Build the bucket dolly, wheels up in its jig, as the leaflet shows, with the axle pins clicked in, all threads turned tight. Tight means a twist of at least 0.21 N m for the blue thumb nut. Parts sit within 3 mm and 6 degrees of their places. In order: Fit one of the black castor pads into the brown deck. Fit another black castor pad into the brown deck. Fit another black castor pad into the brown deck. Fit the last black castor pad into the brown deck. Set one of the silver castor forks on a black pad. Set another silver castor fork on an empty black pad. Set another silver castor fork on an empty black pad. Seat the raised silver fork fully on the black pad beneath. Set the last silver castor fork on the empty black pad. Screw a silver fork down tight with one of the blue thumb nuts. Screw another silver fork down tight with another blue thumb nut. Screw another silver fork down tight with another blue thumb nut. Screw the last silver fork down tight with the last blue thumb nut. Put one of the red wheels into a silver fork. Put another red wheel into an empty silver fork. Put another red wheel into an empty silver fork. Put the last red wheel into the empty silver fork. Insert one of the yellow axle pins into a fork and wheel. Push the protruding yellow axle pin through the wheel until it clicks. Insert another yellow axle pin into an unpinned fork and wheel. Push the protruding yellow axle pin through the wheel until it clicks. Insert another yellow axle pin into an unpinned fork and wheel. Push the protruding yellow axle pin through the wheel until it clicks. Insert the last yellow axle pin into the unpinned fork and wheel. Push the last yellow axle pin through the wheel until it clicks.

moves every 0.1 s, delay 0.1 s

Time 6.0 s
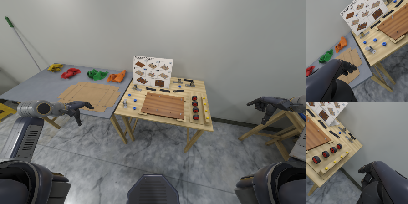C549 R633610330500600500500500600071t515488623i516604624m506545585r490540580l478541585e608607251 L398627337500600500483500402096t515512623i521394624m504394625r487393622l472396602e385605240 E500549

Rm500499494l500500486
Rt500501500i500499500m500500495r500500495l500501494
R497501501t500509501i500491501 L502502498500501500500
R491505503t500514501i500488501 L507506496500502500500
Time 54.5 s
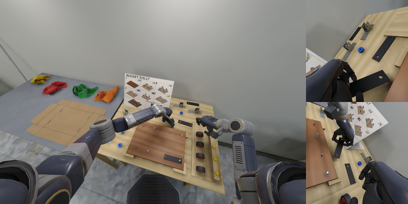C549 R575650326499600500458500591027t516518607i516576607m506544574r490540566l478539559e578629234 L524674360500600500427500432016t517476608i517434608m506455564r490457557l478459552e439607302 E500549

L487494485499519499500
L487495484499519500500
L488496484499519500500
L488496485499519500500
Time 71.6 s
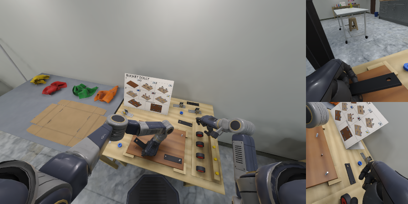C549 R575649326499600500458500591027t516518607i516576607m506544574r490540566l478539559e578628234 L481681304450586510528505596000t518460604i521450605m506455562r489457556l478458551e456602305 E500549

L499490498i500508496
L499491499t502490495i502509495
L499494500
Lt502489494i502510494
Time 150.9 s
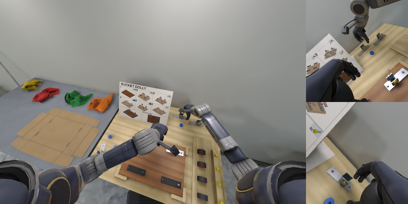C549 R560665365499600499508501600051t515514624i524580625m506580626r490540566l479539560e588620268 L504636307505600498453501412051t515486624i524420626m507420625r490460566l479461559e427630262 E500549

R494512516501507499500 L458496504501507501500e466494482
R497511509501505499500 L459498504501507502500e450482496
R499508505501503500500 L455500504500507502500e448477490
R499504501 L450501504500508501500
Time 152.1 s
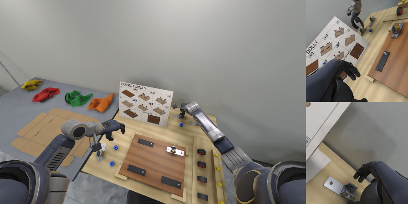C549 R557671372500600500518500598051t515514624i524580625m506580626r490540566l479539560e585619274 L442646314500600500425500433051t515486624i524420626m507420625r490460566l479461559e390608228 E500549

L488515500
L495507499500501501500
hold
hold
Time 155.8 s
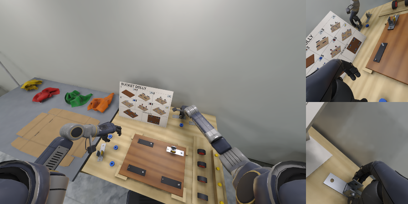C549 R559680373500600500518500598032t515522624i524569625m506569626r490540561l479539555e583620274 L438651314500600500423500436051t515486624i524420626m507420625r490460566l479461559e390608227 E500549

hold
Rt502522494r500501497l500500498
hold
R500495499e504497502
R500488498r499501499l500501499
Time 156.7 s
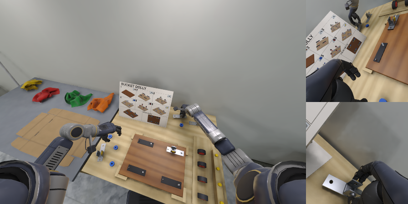C549 R559672369500600500510500600031t515523624i524569625m506568625r490542557l478541552e587620268 L438651314500600500423500436051t515486624i524420626m507420625r490460566l479461559e390608227 E500549

R493485467500482500500e512501474
R490489468500481500500e512499476
R488491470500481500500e510498480
R485493472499481501500
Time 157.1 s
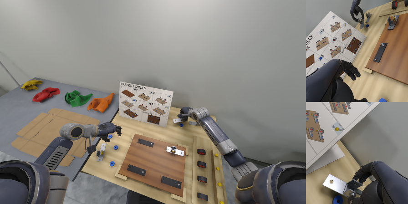C549 R555667356500600501483499598031t515523624i524570625m505568625r490542556l478542551e592621257 L438651314500600500423500436051t515486624i524420626m507420625r490460566l479461559e390608228 E500549

R483495474499481501500
R481496475500481500500
R480497476500481500500
R480498478499481500500
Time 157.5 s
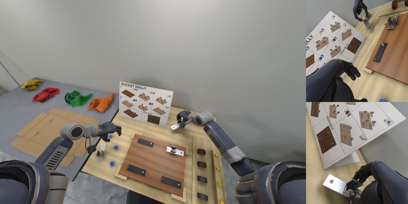C549 R547665345500600501455499590031t515523624i524570625m505568625r490542556l478542551e595619252 L438652314500600500423500436051t515486624i524420626m507420625r490460566l479461559e390608227 E500549

R480498479499481500500
R480498480500481501500
R480499481500481501500e510491506
R480499481500481500500
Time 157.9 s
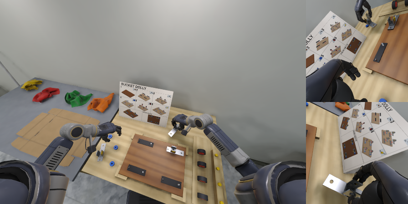C549 R538664336500600501432499573031t515523624i524570625m505568625r490542556l478542551e599616253 L438652314500600500423500436051t515486624i524420626m507420625r490460566l479461559e390608228 E500549

R480499481500481500500
R480499481499481501500
R480499482499481500500
R480499482500482500500
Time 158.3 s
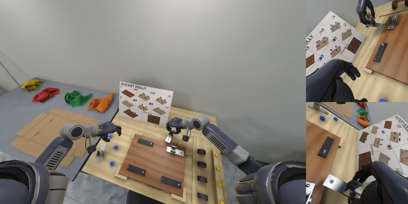C549 R529664328499600500413500550031t515523624i524570625m505568625r490542556l478542551e601613257 L438651314500600500423500436051t515486624i524420626m507420625r490460566l479461559e390608228 E500549

R480499482500482501500
R480499482500481500500
R481499482500481500500
R481499482500481500500
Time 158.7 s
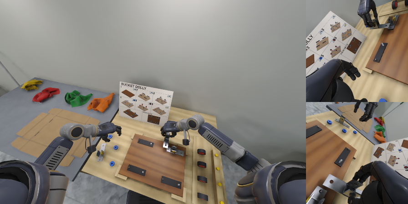C549 R520664321500600500403500524031t515523624i524570625m505568625r490542556l478542551e601612263 L438651314500600500423500436051t515486624i524420626m507420625r490460566l479461559e390608228 E500549

R480499482500482500500
R480499482499482500500
R480499482499481501500
R480500482500481501500
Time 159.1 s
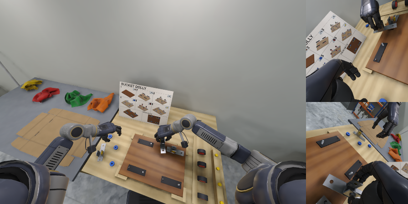C549 R512664313500600500400500495031t515523624i524570625m505568625r490542556l478542551e598611271 L438651314500600500423500436051t515486624i524420626m507420625r490460566l479461559e390608228 E500549

R480499482500482500500e490496522
R480499482500482500500
R480499481500481500500
R479499480500481500500
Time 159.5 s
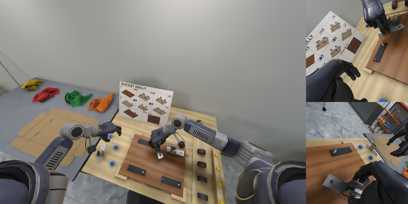C549 R503664305500600500406500467031t515523624i524570625m505568625r490542556l478542551e592610281 L438652314500600500423500436051t515486624i524420626m507420625r490460566l479461559e390608227 E500549

R479499481500482500500
R479499481500482500500
R478499480500481500500
R478499479500481500500
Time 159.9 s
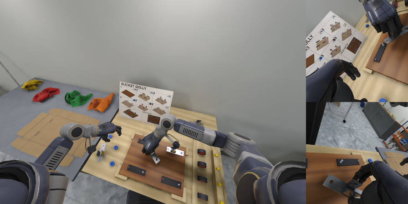C549 R493664297501600500419500442031t515523624i524570625m505568625r490542556l478542551e582610290 L438652314500600500423500436051t515486624i524420626m507420625r490460566l479461559e390608227 E500549

R477499479500482501500
R477500479500482501500e469495520
R476501478500481500500
R475501477500481500500
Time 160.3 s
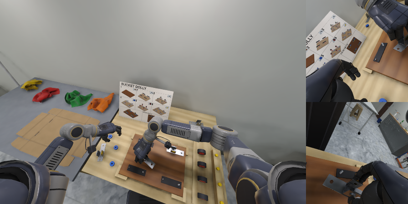C549 R483664288500600500439500421031t515523624i524570625m505568625r490542556l478542551e568608299 L438652314500600500423500436051t515486624i524420626m507420625r490460566l479461559e390608227 E500549

R475502477500482500500
R477503478500484500500
R482506482500487501500
R489509488500490501500
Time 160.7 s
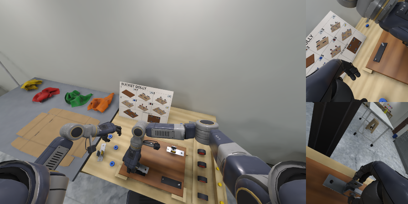C549 R472666279501600500461500408031t515523624i524570625m505568625r490542556l478542551e553607302 L438652314500600500423500436051t515486624i524420626m507420625r490460566l479461559e391608227 E500549

R495507493500494500500
R499503497
hold
hold
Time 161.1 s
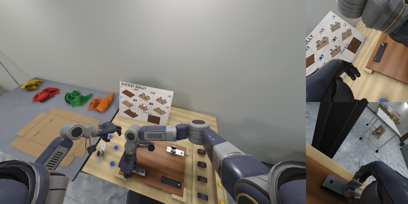C549 R470669277501600500469500405031t515523624i524570625m505568625r490542556l478542551e549608302 L438652314500600500423500436051t515486624i524420626m507420625r490460566l479461559e391608228 E500549

hold
R500500501500502498500m501490497r500501500
R500501502499503496500
R500500501499502497500
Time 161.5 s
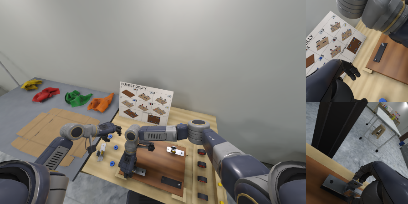C549 R469669277503600499467500406031t515523624i524570625m506568626r490543556l478542551e548607302 L438651314500600500423500436051t515486624i524420626m507420625r490460566l479461559e390608227 E500549

hold
R501501500
R501504500
R501506499
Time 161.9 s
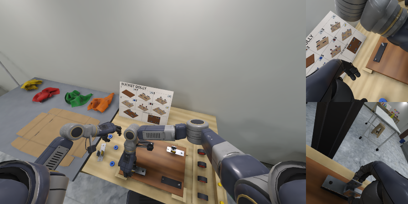C549 R469670278505600499466500406031t515523624i524569625m507569626r490543556l478542551e548608302 L438652314500600500423500436051t515486624i524420626m507420625r490460566l479461559e391608227 E500549

R501507499
R501508499
R502509499
R502509499e498500500
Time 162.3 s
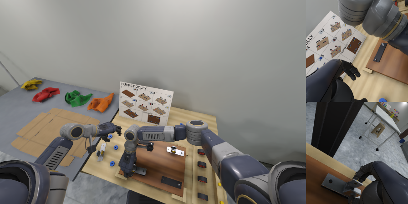C549 R469672278505600498466500406031t515522624i524569625m507568626r490543556l478542551e547608301 L438652314500600500423500436051t515486624i524420626m507420625r490460566l479461559e391608228 E500549

R502509499
hold
Rt504515496i498490498m499489496
hold
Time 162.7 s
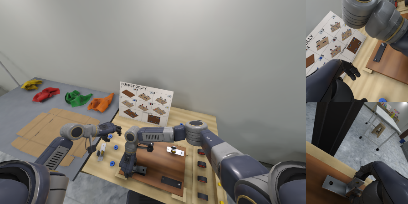C549 R469674277505600498466500406025t514528623i524568625m507568625r490543556l478542551e547608301 L438652314500600500423500436051t515486624i524420626m507420625r490460566l479461559e391608228 E500549

hold
R502502500t502508498i500495498m499494498
Rt500501500i501500500m500500501
Rt500499500i500502500m500502500
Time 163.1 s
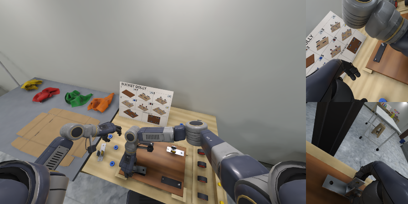C549 R469675278505600498466500406026t514527623i524568625m507568625r490543556l478542551e547609301 L438652314500600500423500436051t515486624i524420626m507420625r490460566l479461559e391608228 E500549

Rt500498500i500503500m500503500
Rt500496500i500504500m500504499
Rt500491500i500508500m500509499r500499502l500499501
Rt501489501i500508501m500510500r500500504l501497503
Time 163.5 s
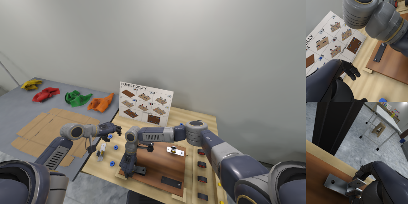C549 R470675278505600499466500406034t514523623i524572625m507572625r490543556l478541551e547609301 L438652314500600500423500436051t515486624i524420626m507420625r490460566l479461559e391608227 E500549

Rt501489500m500506500r500499504l501498505
Rt501495500i500503500r500497504
Rt501499500m499500500r500498504l500500502
R501495499t500501501r500499505l500500502
